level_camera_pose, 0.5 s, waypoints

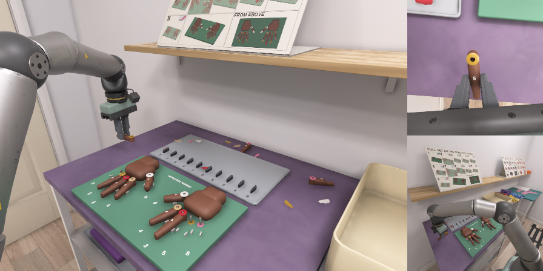R -281 350 776, 0 100 0, -51 0 -86, 16. Base. Camera 414, -1 42 91, 100 2 0
R430588444500600500449500414016 B500500500

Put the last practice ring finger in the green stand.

R450584408500600500503500400000
